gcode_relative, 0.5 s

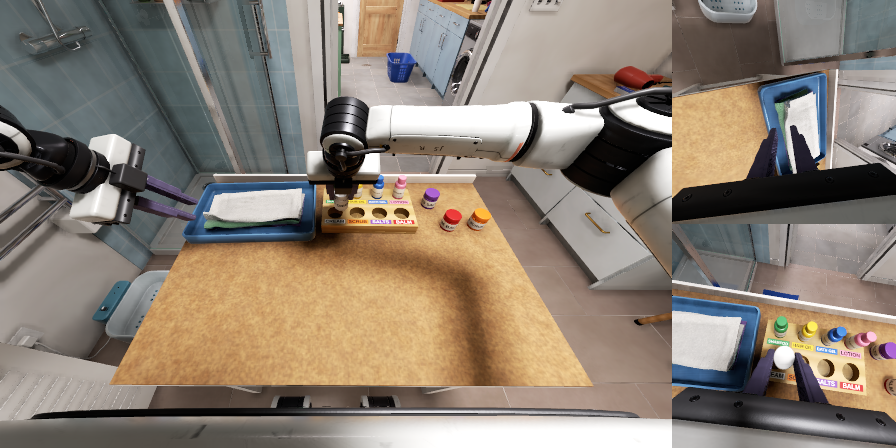R 560 -14 101, 47 0 -88, 0 -100 0, 36. L 479 314 132, 43 -21 -88, 90 2 43, 24. Base. Head 0 50. Camera 147 0 476, 64 0 -76, 0 -100 0

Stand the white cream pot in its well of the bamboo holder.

T1 G91 G1 X0.1 Y14.7 Z-8.7 A0.0 B0.0 C0.0 S33.2
